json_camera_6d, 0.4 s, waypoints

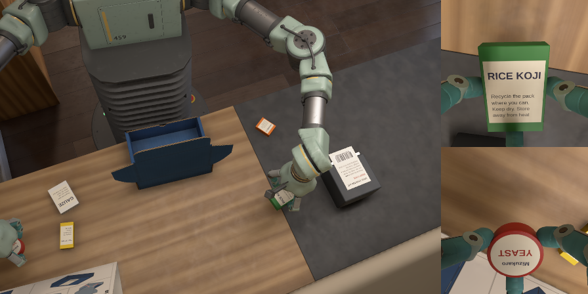R -514 250 1049, -6 40 92, 96 -24 17, 45, tips 0 -30 146, 27 16 146, -26 15 146. L 186 118 1155, -7 39 92, -88 -45 13, 57, tips 0 38 146, 33 -19 146, -29 -17 145. Base. Camera 2024, 6 -39 -92
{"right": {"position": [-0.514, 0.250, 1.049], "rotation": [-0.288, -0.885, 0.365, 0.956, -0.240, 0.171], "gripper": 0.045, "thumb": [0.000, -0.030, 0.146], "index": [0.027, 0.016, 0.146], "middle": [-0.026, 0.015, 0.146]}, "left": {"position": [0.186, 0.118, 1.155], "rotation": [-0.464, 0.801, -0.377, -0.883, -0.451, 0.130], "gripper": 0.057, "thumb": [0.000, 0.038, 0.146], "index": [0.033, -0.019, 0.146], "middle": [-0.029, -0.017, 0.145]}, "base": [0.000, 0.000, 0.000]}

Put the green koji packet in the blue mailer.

{"right": {"position": [-0.494, 0.205, 1.043], "rotation": [-0.287, -0.887, 0.362, 0.956, -0.240, 0.171], "gripper": 0.030, "thumb": [0.000, -0.017, 0.141], "index": [0.009, 0.006, 0.138], "middle": [-0.010, 0.005, 0.140]}, "left": {"position": [0.160, -0.002, 1.179], "rotation": [-0.522, 0.772, -0.363, -0.851, -0.501, 0.157], "gripper": 0.042, "thumb": [0.000, 0.028, 0.144], "index": [0.023, -0.009, 0.143], "middle": [-0.022, -0.012, 0.144]}, "base": [0.000, 0.000, 0.000]}
